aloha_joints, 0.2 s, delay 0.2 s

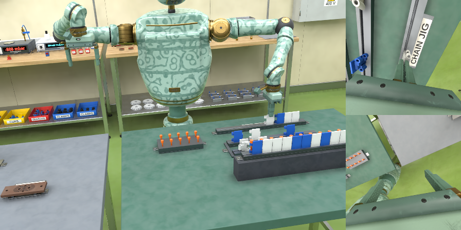R joints 108 71 -77 110 -136 148 162, 383 -370 1240, 0 0 -100, 0 -100 0, 110. L joints 28 95 -60 117 94 -66 -33, 279 467 925, 0 -1 -100, -98 -19 0, 3. Torso joints 412. Camera 1748 113 1590, -91 -7 -41, -6 100 -6
[0.481, 1.652, -1.040, 2.045, 1.649, -1.154, -0.577, 0.02, 1.882, 1.233, -1.345, 1.916, -2.375, 2.584, 2.834, 1.00, 0.412]

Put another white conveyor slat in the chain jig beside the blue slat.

[0.473, 1.674, -1.053, 2.011, 1.666, -1.114, -0.643, 0.00, 1.882, 1.232, -1.345, 1.915, -2.376, 2.585, 2.834, 1.00, 0.412]
